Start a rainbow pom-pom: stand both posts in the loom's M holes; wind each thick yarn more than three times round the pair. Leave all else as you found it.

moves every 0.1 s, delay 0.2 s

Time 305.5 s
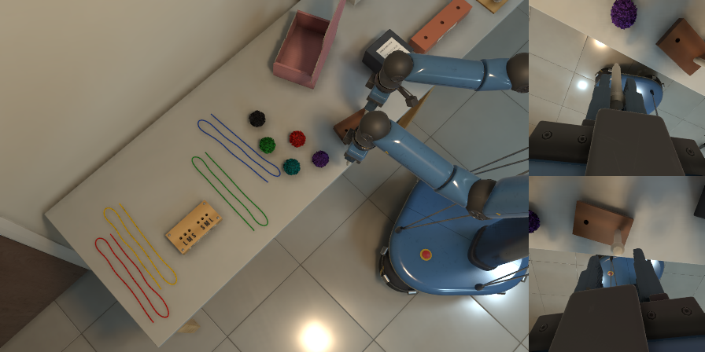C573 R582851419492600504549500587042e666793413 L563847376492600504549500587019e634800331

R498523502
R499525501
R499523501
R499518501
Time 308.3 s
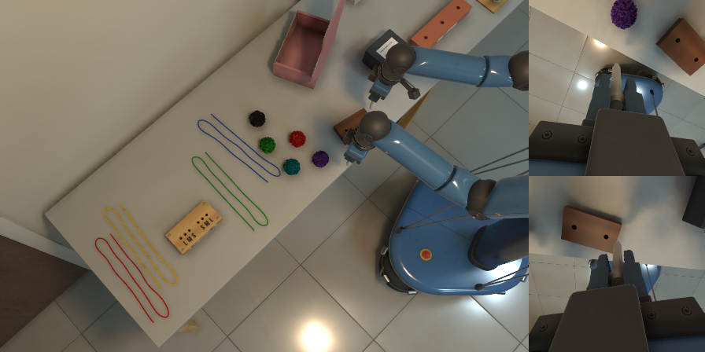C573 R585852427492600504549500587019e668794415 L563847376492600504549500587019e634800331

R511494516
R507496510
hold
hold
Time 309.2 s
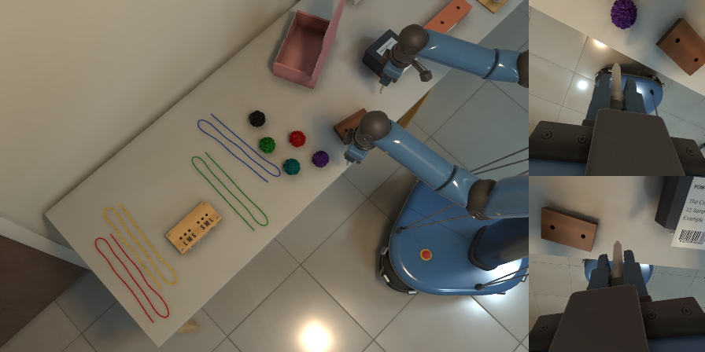C573 R592848437493600504549500587019e674797418 L563847376492600504549500587019e634800331

B504514497
B505519496
B507525495
B509530494
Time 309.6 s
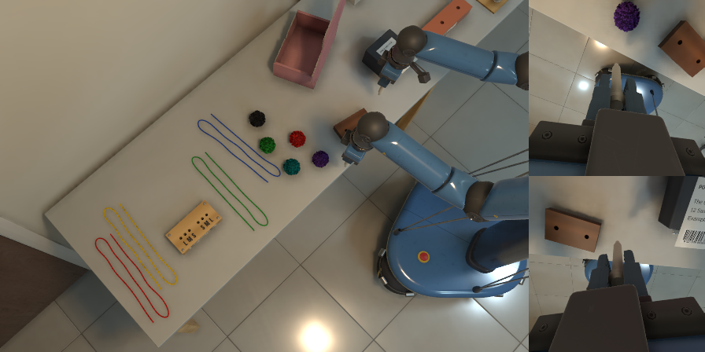C573 R590848435492600504550500587019e672797416 L561847374492600504550501587019e632800329

B510535493
B511539491
B512543490
B514547490
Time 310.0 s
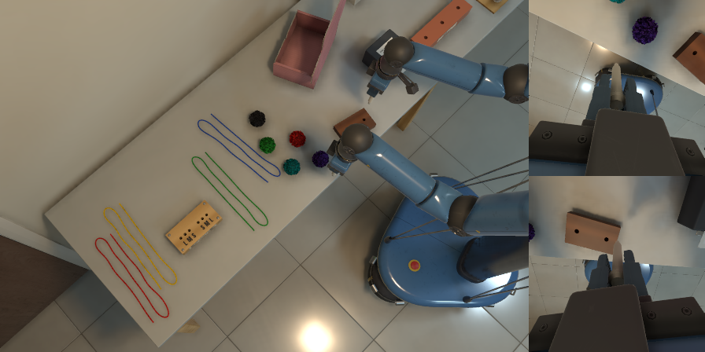C573 R581848427493600504551500586019e664797407 L551847366492600504552500586019e622800320

B515552489
B516555488
B517558487
B518561487
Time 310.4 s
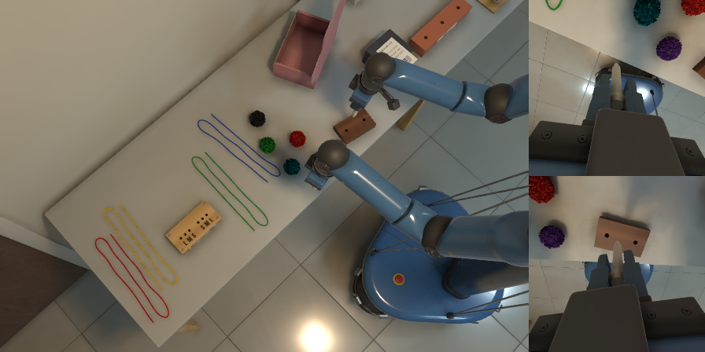C573 R567848415493600504554500584019e650796392 L535847355492600504554500584019e605800308

B519564486
B519565486
B519567485
B520568485
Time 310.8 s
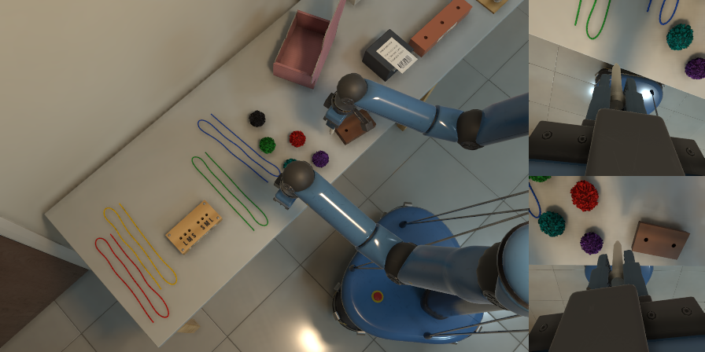C573 R549848400493600505558500582019e631797375 L514847342493600505558500581019e583800292

B520568485
B520568485
B520568485
B520568485
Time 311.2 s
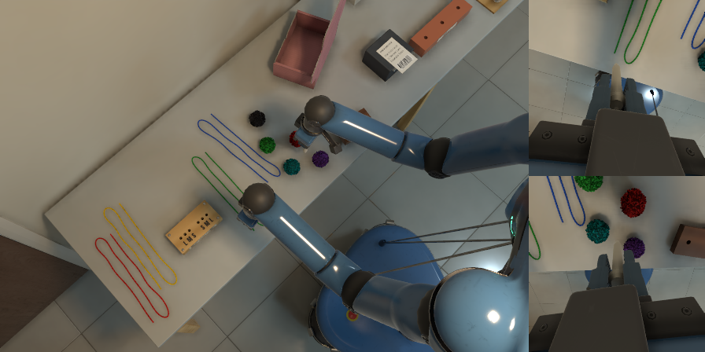C573 R528848385493600505562500579019e609796356 L491847329493600505562500579019e557800275

B519567486
B519565486
B518563486
B518561487
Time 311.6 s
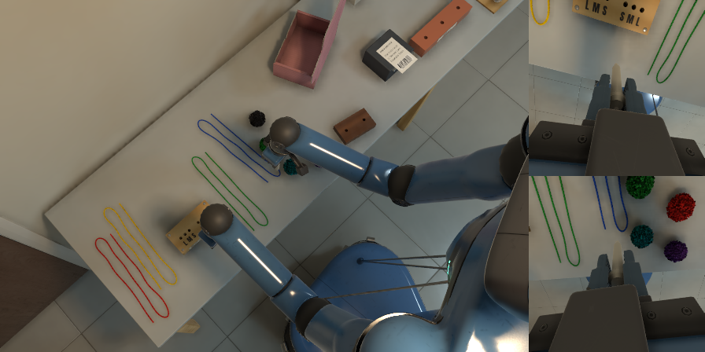C573 R507848371494600506565500576019e587796338 L467847316493600506565500576019e531800260

B517558487
B516554488
B514551489
B513547490
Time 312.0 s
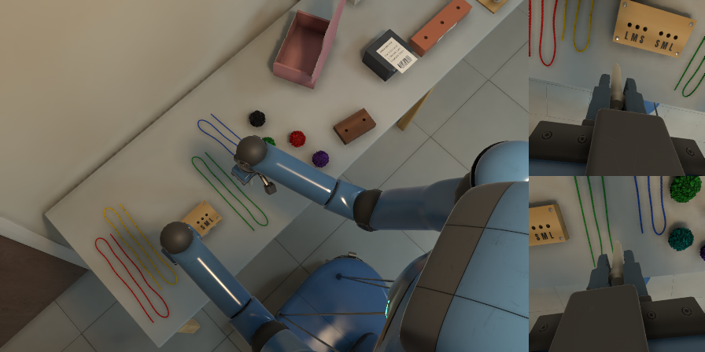C573 R488848359494600506568500573019e566796323 L445847307494600506568500573019e507800247

B512543490
B511538492
B510533493
B509528494
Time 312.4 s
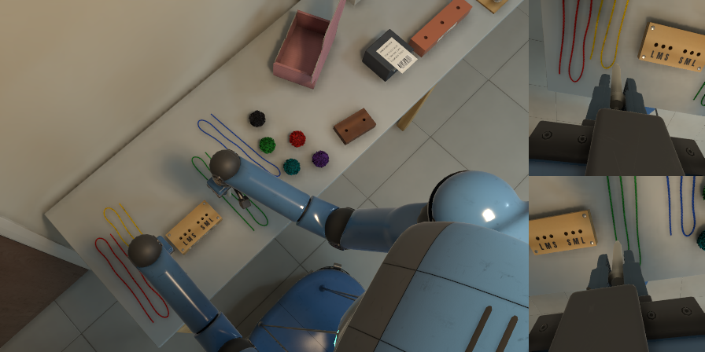C573 R473848351494600506570500571019e549796312 L429847300494600506571500571019e487800238

B507524495
B505518496
B503512497
B502507498
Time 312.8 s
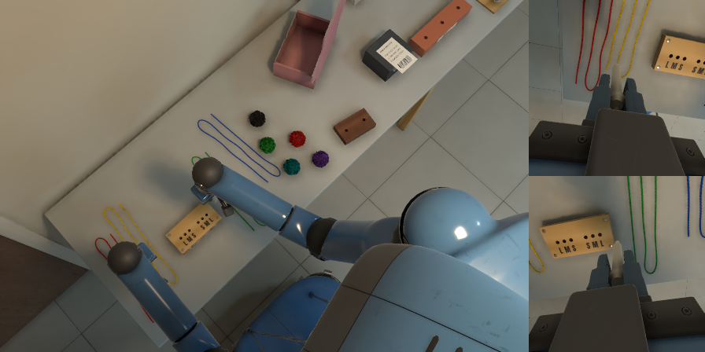C573 R463848347494600506572500570019e538796305 L419847296494600506572500570019e475800233

hold
hold
hold
hold
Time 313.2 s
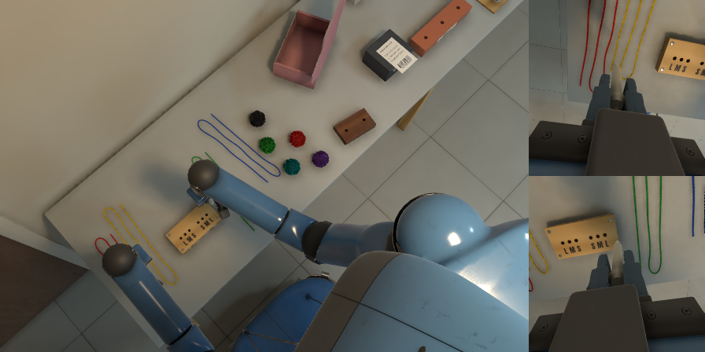C573 R462848346494600506572500569019e535796304 L417847295494600506572500569019e472800232

hold
hold
R495501499
R491503499
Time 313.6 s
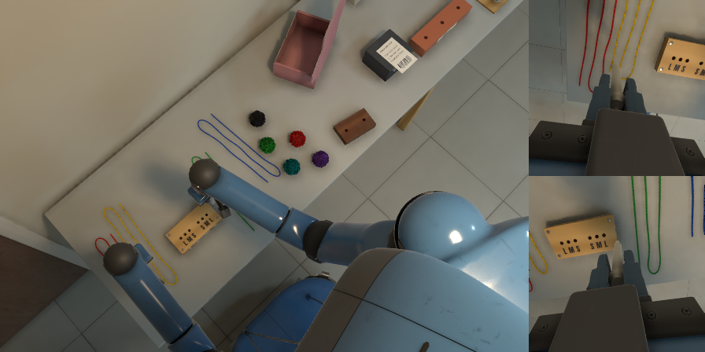C573 R462848346494600506572500569019e535796304 L417847295494600506572500569019e472800232

R487507496
R484512491
R486516487
R491518485
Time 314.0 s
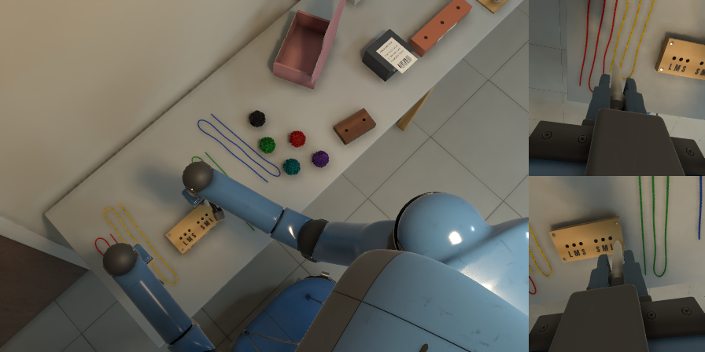C573 R457851344494600506572500569019e532795304 L417847295494600506572500569019e472800232

R494514488
R497509492
R499504496
hold
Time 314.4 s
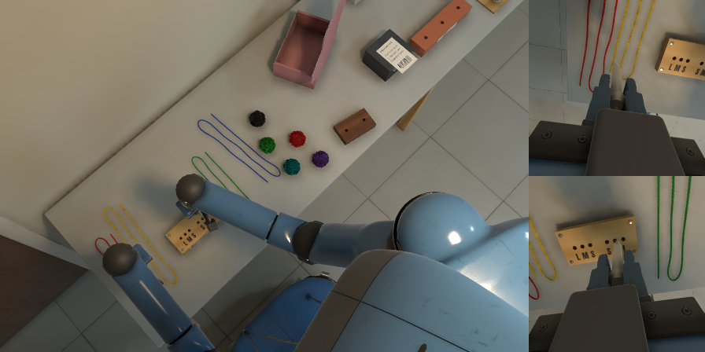C573 R453858339494600506572500569019e530794303 L417847295494600506572500569019e472800232

hold
hold
hold
hold
R501500500
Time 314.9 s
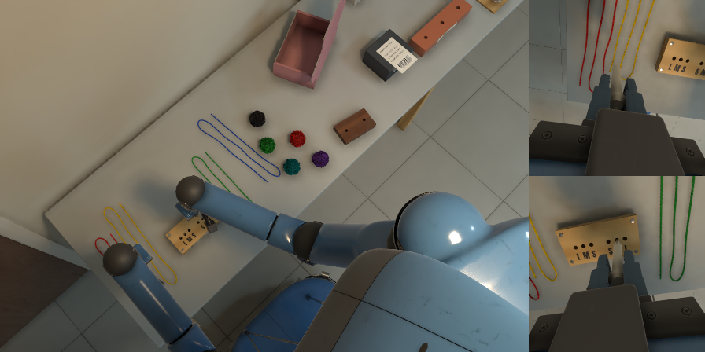C573 R453858338494600506572500569019e530794303 L417847295494600506572500569019e472800232

hold
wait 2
R499502499
R499504499
R499505499
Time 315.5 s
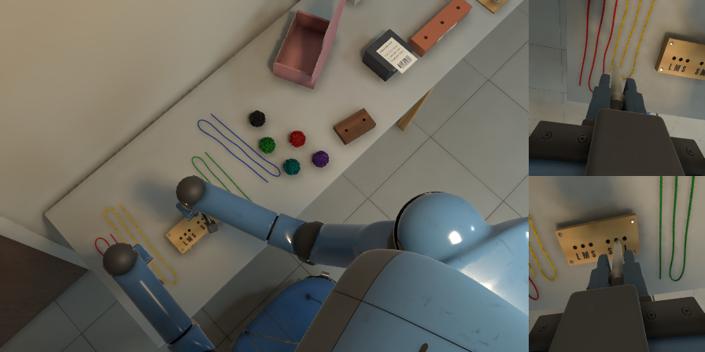C573 R453859338494600506572500569019e530794303 L417847295494600506572500569019e472800232

R500505498
R500505499
R500505500
R500506500
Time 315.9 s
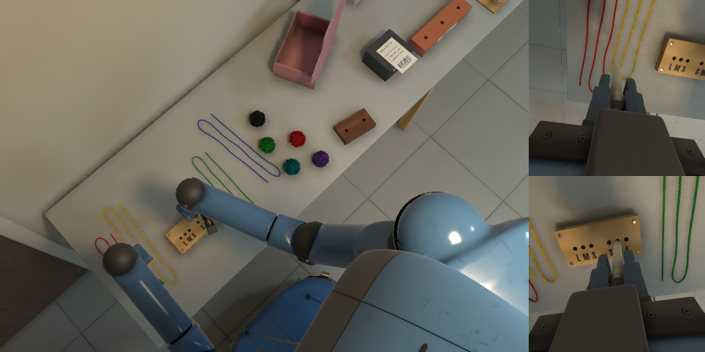C573 R453861338494600506572500569019e529794303 L417847295494600506572500569019e472800232

R500507500
R500508500
R500508500
R500507500
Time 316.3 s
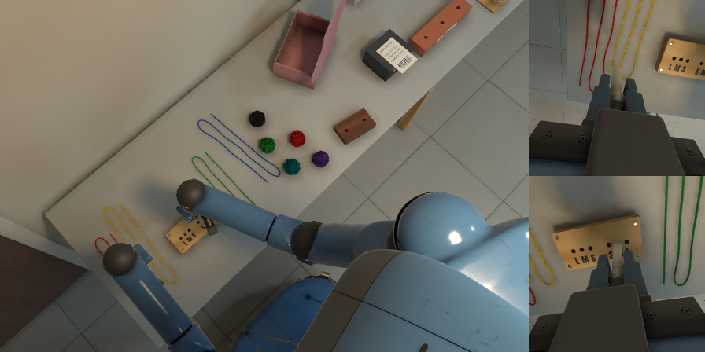C573 R453864338494600506572500569019e529794303 L417847295494600506572500569019e472800232

R501506500
R501504499
hold
R500500500
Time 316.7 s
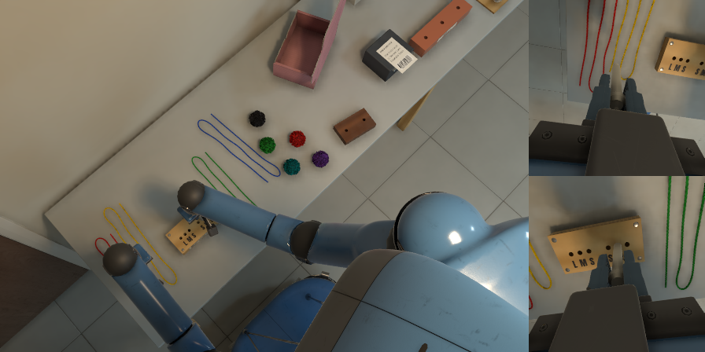C573 R453867338494600506572500569019e528794303 L417847295494600506572500569019e472800232

hold
R500500500500500500523
hold
hold
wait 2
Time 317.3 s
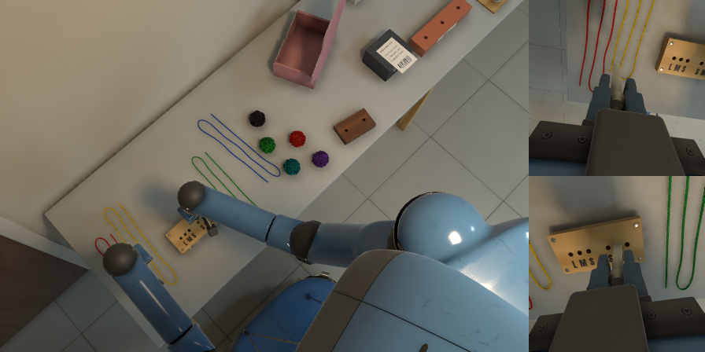C573 R453867338494600506572500569019e528794303 L417847295494600506572500569019e472800232

hold
hold
hold
hold
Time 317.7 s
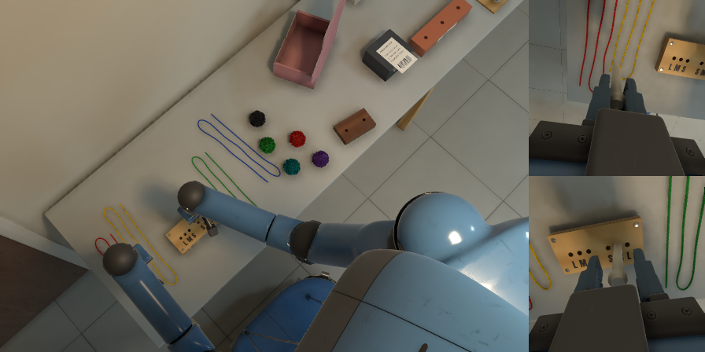C573 R453868338494600506572500569042e528794303 L417847295494600506572500569019e472800232

hold
R500499500
R501495499
R501488499 L501500501
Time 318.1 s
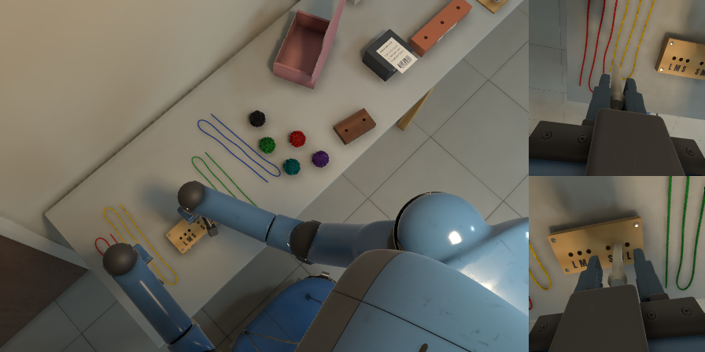C573 R453867338494600506572500569042e528794303 L417847295494600506572500569019e472800232

R502478498 L503500505
R505472498 L506500510
R519483496499500499500 L512502520
R535500494498500498500 L518503531
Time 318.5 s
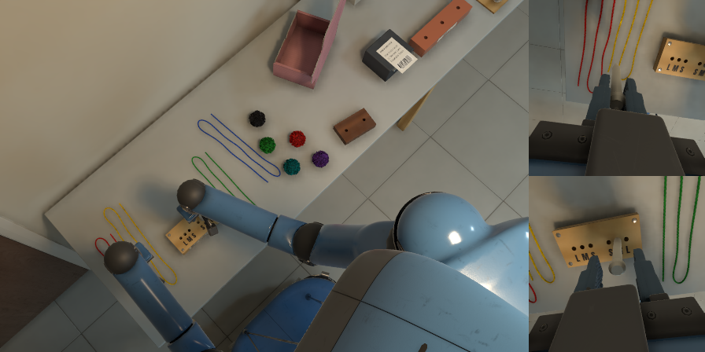C573 R454860337494600506572500569042e530795302 L418847297494600506572500569019e472800232

R542515495498500498500 L522504539
R543524495498501498500 L525505543
R542528495498501498500 L524507538500499500500
R540527495498500498500 L522510530
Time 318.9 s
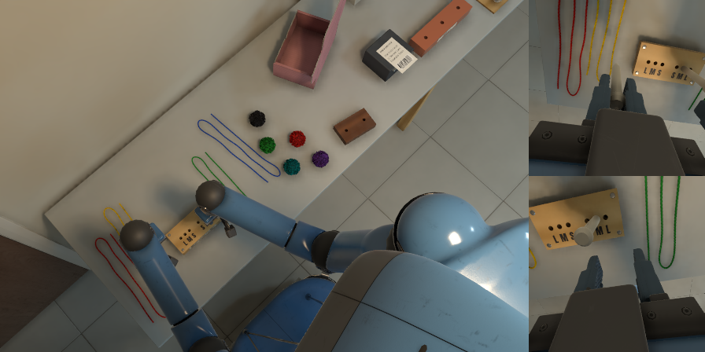C573 R469862335496600504572500569042e541799299 L426849311494600506572501569019e472798239

R536524495498500498500 L520515520
R530519495499500498500 L518518512
R520513497 L514516506
R512508498 L509510503
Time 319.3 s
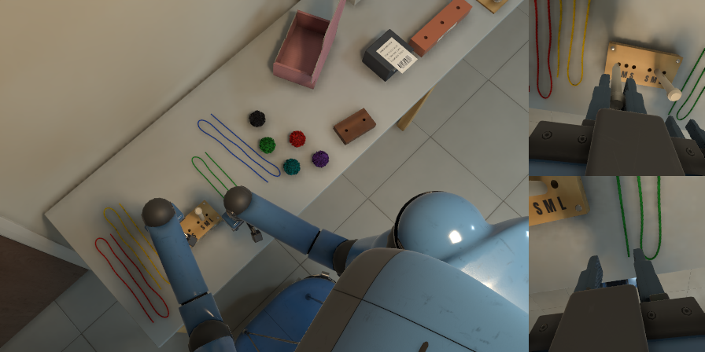C573 R486873333499600501573500569042e554803294 L436855323494600505571501570019e473795247

R506504499 L504505501
hold
L500500500
hold
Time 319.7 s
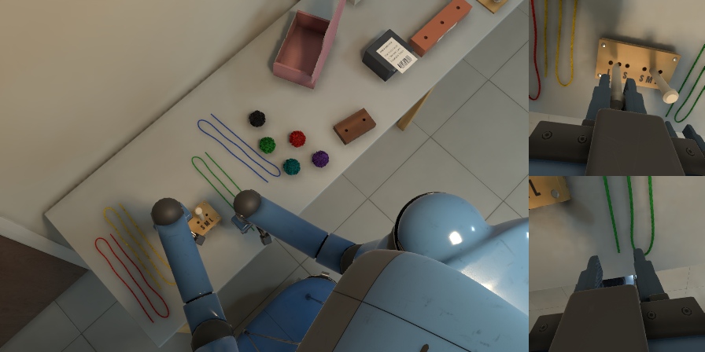C573 R490877332500600501572500569042e558803291 L439859325494600506571501570019e474795248

L500500500
L502502501
L503503501
R500500500499500500500 L504504501
L504506500
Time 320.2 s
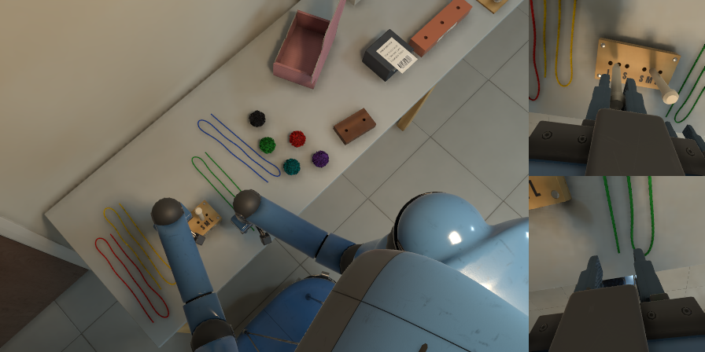C573 R490876332500600501573500569042e558803291 L440859325494600506571501570019e474795248

L502506500
R500499500 L500506500
L500506500
L500507500
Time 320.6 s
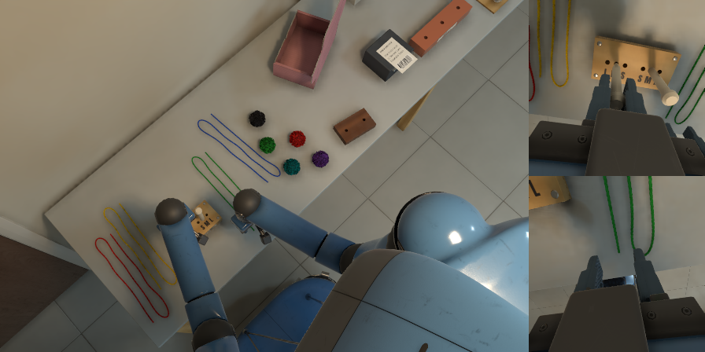C573 R490877332500600500573500569042e558803292 L441862325494600506572501570019e474795248

L500508500
L500508500
L500507500
L500505500
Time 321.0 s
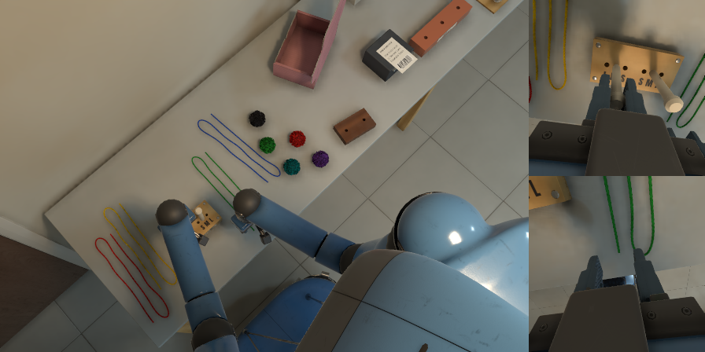C573 R490876332500600500573500569042e558803292 L441865325494600506572501570019e474795249

L500503500
hold
hold
R500500500500500500474 L500501499500500500523
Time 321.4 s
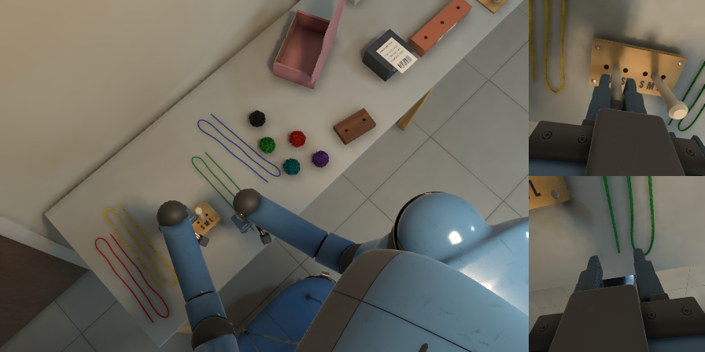C573 R490876332500600500573500569042e558803292 L441867325494600506572501570019e474794249

hold
hold
hold
L500500500
hold
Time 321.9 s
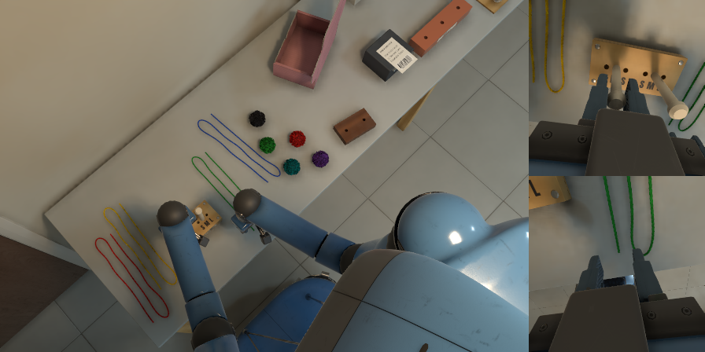C573 R490876332500600500573500569033e558803292 L441868325494600506572501570032e474794249

hold
hold
hold
hold
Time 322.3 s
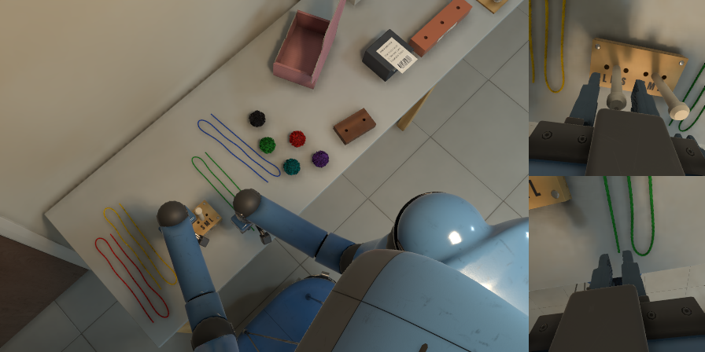C573 R490876332500600500573500569016e558803292 L441868325494600506572501570042e474794249

L500497500
L501492500
L501483498
L502472497
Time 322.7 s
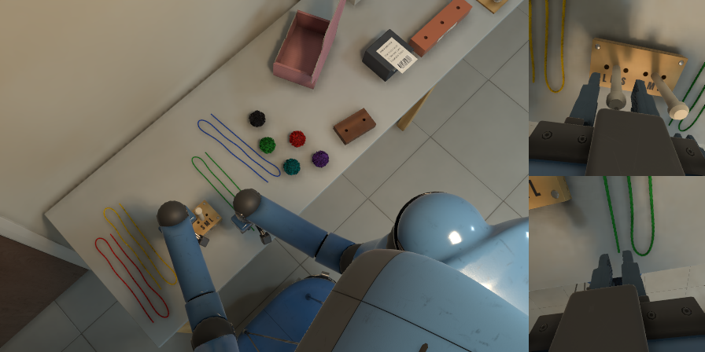C573 R490876332500600500573500569016e558803292 L441867325494600506572501570042e474794249

L500469488501502500500
L495473473502506501500
L491482460503509502500
L489492454504511502500
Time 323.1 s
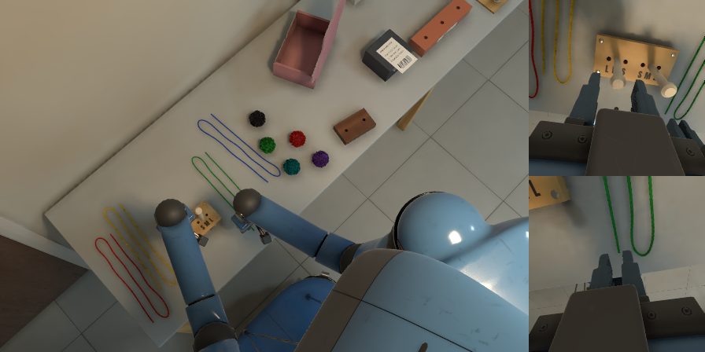C573 R490877332500600500573500569016e558803292 L441857323494600507572500569042e475796245

L487498452505512503500
L487500451504511503500
L488500452504511503500
L488499452504511503500
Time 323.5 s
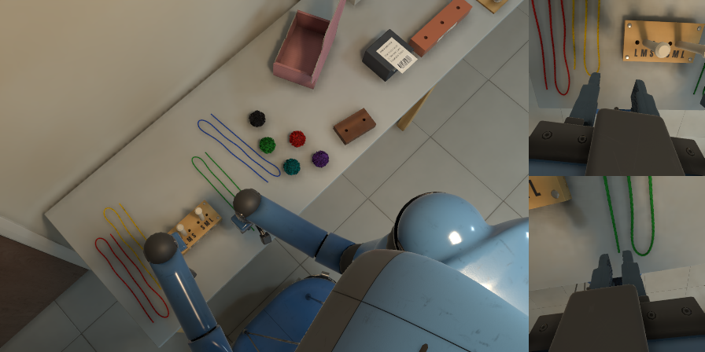C573 R490876332500600500573500569016e558803292 L436851304492599514583499556042e481802226

L488499455504510503500
L490499461503509502500
L493499470502507502500
L495500481501505502500
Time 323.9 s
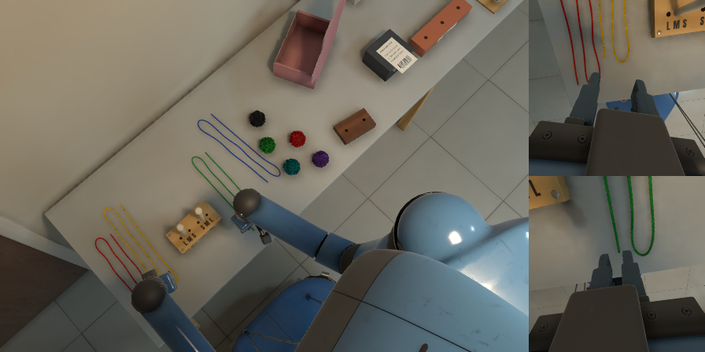C573 R490876332500600500573500569016e558803292 L431851283491597523591499542042e490804211

L497500491
L499500497500501500500
hold
hold
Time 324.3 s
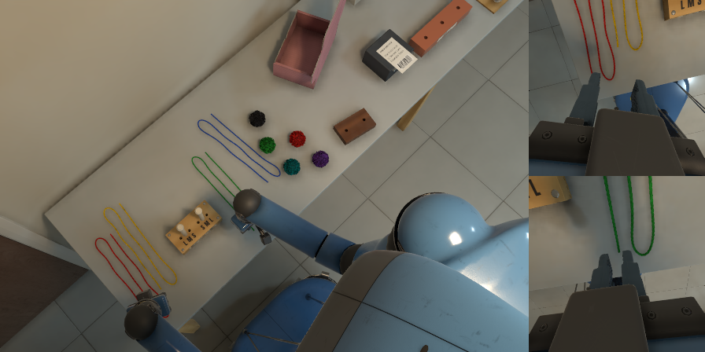C573 R490876332500600500573500569016e558803292 L428851273491596526594500535042e494804207

hold
hold
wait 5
R500500500
hold
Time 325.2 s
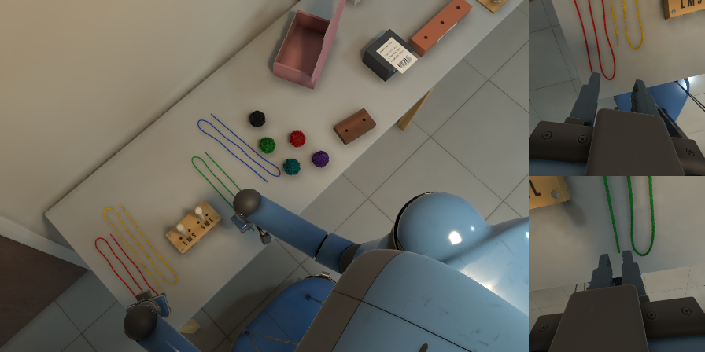C573 R490877332500600500573500569016e558803292 L428851273491596526594500534042e494804207

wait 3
L500500500
hold
hold
R500504500
R500509500500501500500
R500516501
R500522501
R500521501
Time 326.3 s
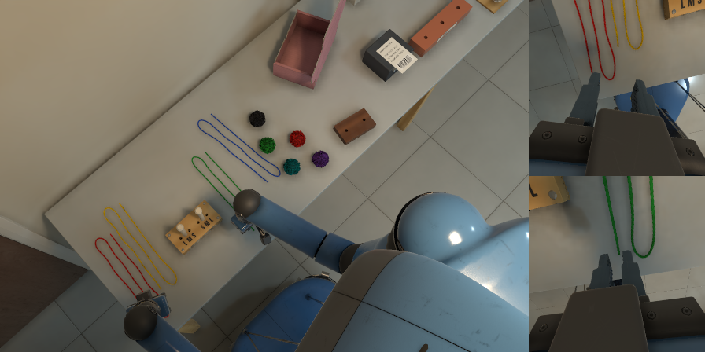C573 R490879332500600500573500568016e557803292 L428851273491596526594500534042e494804207

R500517500
R499513500
R500509500
R500504500
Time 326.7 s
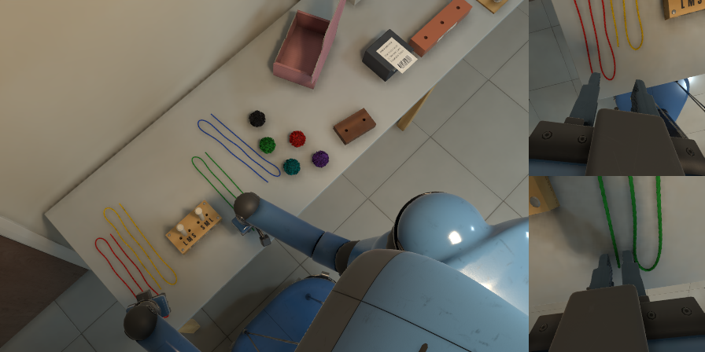C573 R490888332500600500573500568016e555803293 L428851273491596526594500534042e494804207

R500501500
hold
hold
R500500500500501500484
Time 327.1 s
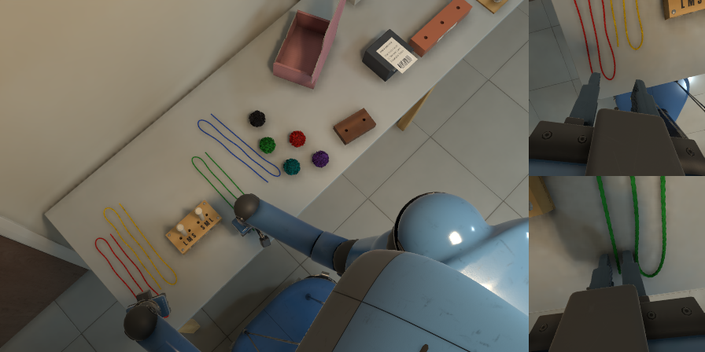C573 R490890333500600500573500568016e554803294 L428851273491596526594500534042e494804207

hold
hold
hold
hold
hold
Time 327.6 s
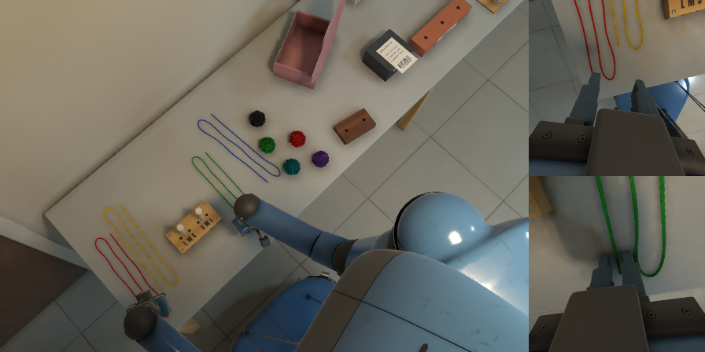C573 R490890333500600500574500568013e554803294 L428851273491596526594500534042e494804207

hold
hold
R500491500501497501500
R501480500503495502500
R501466500505491505500
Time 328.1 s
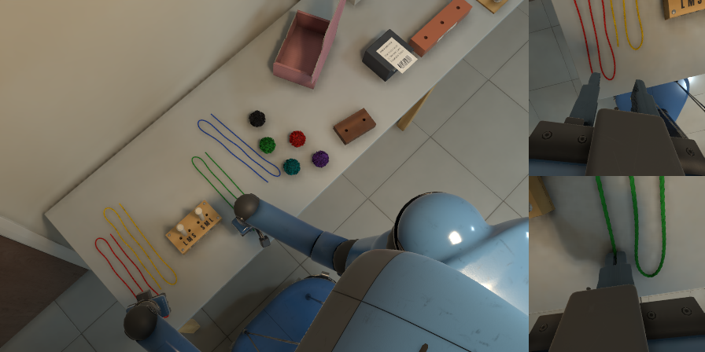C573 R490890333500600500573500568002e554803294 L428851273491596526594500534042e494804207

R500454500507486508500
R500448499507484509500
R499446499507483509500
R497446500506483510500 L500500500
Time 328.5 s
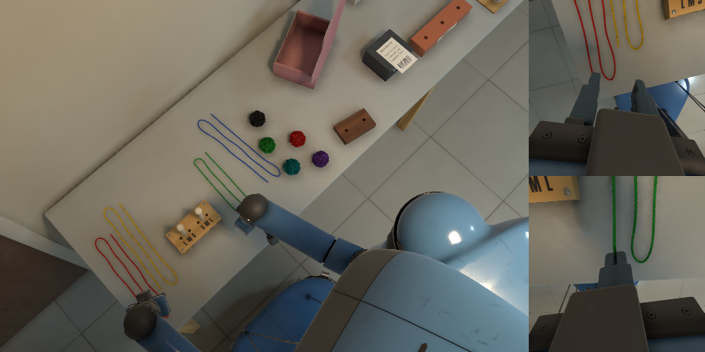C573 R490873333490599508561500579002e563804289 L428851273491596526594500534042e494804207

R496445501505483511500
R495444501505482512500
R494443499505481514500
R494442499504481516500
